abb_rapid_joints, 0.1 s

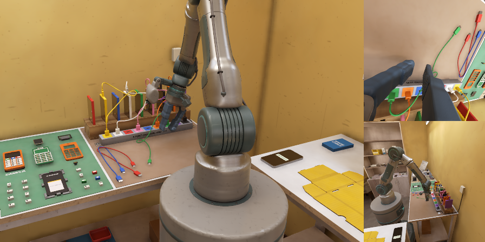R joints -6 28 118 30 41 -36, 473 128 71, -9 33 -94, -29 90 34, 24. Torso joints 171. Base. Camera -764 212 622, 91 -11 -39, -11 -99 3
MoveAbsJ [-5.8,27.9,118.4,30.4,41.3,-36.2], vmax, fine, tool0;
g_MoveTo 24.5;
Set_torso [171.1];
Set_base [0.0,0.0,0.0];

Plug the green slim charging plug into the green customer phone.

MoveAbsJ [-6.6,29.6,116.3,28.0,49.1,-30.3], vmax, fine, tool0;
Set_base [-0.1,0.1,0.0];
